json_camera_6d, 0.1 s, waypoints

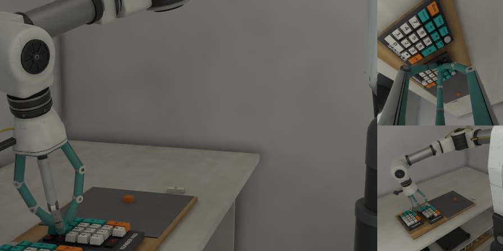R -205 153 953, 9 87 48, -26 -45 85, 14, tips 0 -15 199, 11 6 199, -12 7 199. Base. Camera 399, 1 -98 -20
{"arm": {"position": [-0.205, 0.153, 0.953], "rotation": [-0.961, 0.202, -0.190, -0.263, -0.448, 0.855], "gripper": 0.014, "thumb": [0.000, -0.015, 0.199], "index": [0.011, 0.006, 0.199], "middle": [-0.012, 0.007, 0.199]}, "base": [0.000, 0.000, 0.000]}

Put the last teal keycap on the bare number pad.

{"arm": {"position": [-0.206, 0.154, 0.951], "rotation": [-0.961, 0.198, -0.193, -0.264, -0.449, 0.854], "gripper": 0.001, "thumb": [0.000, -0.011, 0.198], "index": [0.006, 0.003, 0.198], "middle": [-0.007, 0.003, 0.197]}, "base": [0.000, -0.001, 0.001]}
